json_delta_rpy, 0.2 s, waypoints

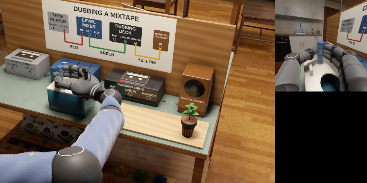R 758 34 152, -25 97 1, 97 25 -2, 17, tips 0 -22 176, 15 18 177, -15 18 177. Base. Camera 271 -1102 841, 51 68 -53, 81 -58 4

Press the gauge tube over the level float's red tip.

{"arm": {"position": {"x": -0.3, "y": -0.6, "z": -2.2}, "rotation": {"roll": 0.1, "pitch": 0.1, "yaw": 0.0}, "grip": 0.02, "thumb": {"thumb_x": 0.0, "thumb_y": 19.0, "thumb_z": -7.6}, "index": {"index_x": 0.0, "index_y": -13.7, "index_z": -5.5}, "middle": {"middle_x": 0.0, "middle_y": -12.9, "middle_z": -4.3}}, "base": {"forward": 0.0, "left": 0.1, "turn_left": 0.0}}
